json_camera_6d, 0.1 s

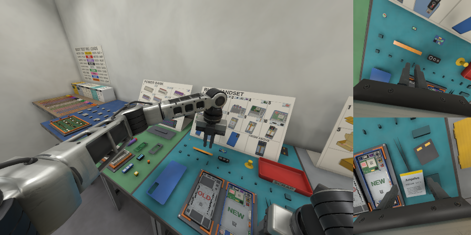R 242 290 267, 13 78 61, 83 25 -50, 76. L 136 116 512, 0 89 46, 93 17 -31, 13. Base. Camera 421, 0 -89 -46
{"right": {"position": [0.242, 0.290, 0.267], "rotation": [0.542, -0.574, 0.614, 0.830, 0.249, -0.500], "gripper": 0.076}, "left": {"position": [0.136, 0.116, 0.512], "rotation": [0.356, -0.430, 0.830, 0.935, 0.166, -0.315], "gripper": 0.013}, "base": [0.000, 0.000, 0.000]}

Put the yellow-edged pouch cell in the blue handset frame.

{"right": {"position": [0.244, 0.288, 0.268], "rotation": [0.551, -0.562, 0.617, 0.825, 0.254, -0.505], "gripper": 0.071}, "left": {"position": [0.136, 0.116, 0.512], "rotation": [0.356, -0.430, 0.830, 0.935, 0.166, -0.315], "gripper": 0.013}, "base": [0.000, 0.000, 0.000]}
